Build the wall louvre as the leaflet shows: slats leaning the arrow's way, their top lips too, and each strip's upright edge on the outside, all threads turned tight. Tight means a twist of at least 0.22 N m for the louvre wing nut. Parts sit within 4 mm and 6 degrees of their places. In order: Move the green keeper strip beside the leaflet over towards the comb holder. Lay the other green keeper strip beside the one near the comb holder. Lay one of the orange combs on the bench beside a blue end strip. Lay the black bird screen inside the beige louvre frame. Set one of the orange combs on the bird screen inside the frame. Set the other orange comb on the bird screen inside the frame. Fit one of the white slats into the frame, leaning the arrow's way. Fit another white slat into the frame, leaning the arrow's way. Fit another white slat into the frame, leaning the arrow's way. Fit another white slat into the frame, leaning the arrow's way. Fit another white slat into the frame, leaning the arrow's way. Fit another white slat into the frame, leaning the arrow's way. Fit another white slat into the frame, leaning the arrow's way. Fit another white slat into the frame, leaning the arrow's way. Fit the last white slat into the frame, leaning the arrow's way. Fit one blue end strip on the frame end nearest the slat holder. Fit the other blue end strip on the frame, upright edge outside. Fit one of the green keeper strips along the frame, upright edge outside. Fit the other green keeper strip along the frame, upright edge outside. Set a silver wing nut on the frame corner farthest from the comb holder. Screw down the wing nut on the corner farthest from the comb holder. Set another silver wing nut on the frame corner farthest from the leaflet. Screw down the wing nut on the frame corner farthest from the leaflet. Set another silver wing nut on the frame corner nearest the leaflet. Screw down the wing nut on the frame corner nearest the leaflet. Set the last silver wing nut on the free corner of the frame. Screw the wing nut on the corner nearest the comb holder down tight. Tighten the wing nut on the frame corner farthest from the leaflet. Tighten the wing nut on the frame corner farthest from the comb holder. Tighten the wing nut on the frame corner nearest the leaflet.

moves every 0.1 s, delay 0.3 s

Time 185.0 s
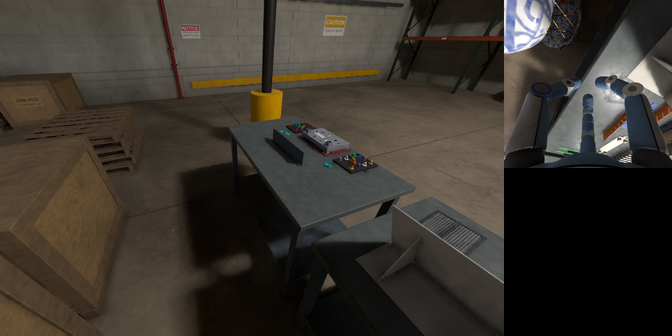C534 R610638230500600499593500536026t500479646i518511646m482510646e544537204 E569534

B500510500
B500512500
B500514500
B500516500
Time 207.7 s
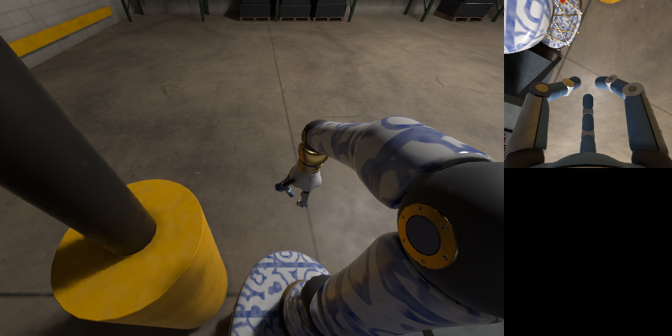C549 R538633335501600500500500600026t500479646i518511646m482510646e539532263 E500549

B545500500
B544499501
B543499501
B542500500
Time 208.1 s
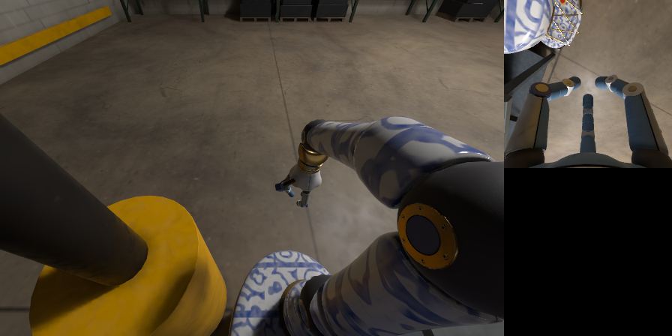C549 R538633335501600500500500600026t500479646i518511646m482510646e539532261 E500549

B541500500
B540500500
B539500501
B538500500
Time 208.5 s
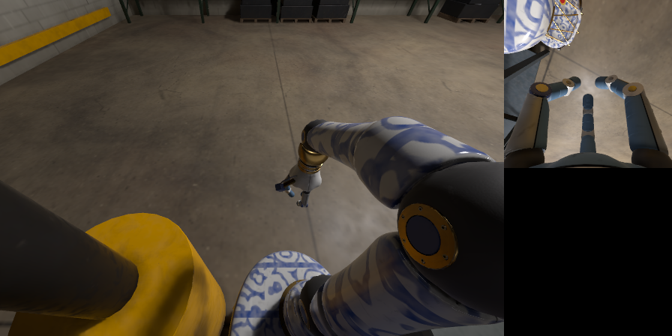C549 R538633334501600500500500600026t500479646i518511646m482510646e539532261 E500549

B536500500
B534500500
B533500501
B532500501
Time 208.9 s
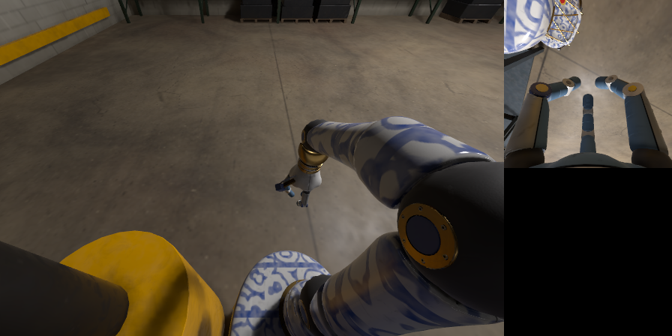C549 R538633335501600500500500600026t500479646i518511646m482510646e539532263 E500549

B531500500
B529500500
B527500500
B525500500
